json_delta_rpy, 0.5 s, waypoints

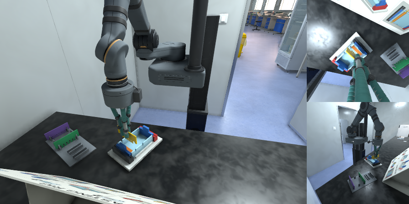R 163 459 117, 0 0 -100, 44 90 0, 9. Base. Camera -61 855 505, 24 -83 -51, -97 -25 -4

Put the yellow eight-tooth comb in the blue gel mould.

{"arm": {"position": {"x": 0.5, "y": -1.9, "z": -32.0}, "grip": 0.00}, "base": {"forward": 0.7, "left": 0.2, "turn_left": 0.0}}
